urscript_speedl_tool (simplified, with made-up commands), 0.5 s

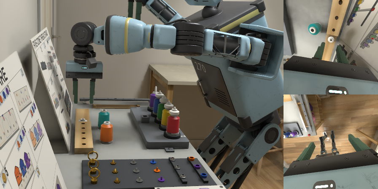R -30 47 1492, 0 100 0, -30 0 95, 110. L -165 299 1038, 0 100 0, -98 1 -18, 38. Base. Camera 383, 2 25 97, 100 -7 0

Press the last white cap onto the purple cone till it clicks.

right: speedl(in_tool([0.000, 0.000, 0.000, 0.00, 0.00, 0.00]), a=5)
right: rq_move(0)
left: speedl(in_tool([0.000, 0.003, 0.014, 0.00, 0.00, 0.00]), a=5)
left: rq_move(168)
set_base([0.000, 0.000, 0.000])
